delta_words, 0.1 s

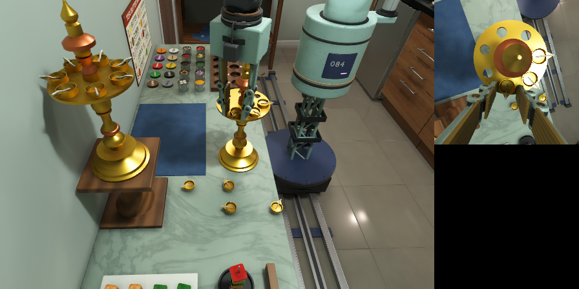R 55 455 608, 0 100 0, 91 0 -42, 45. Camera 726, 1 70 71, 100 -1 0

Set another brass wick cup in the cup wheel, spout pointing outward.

R left 1 up 1 near 1 open 5
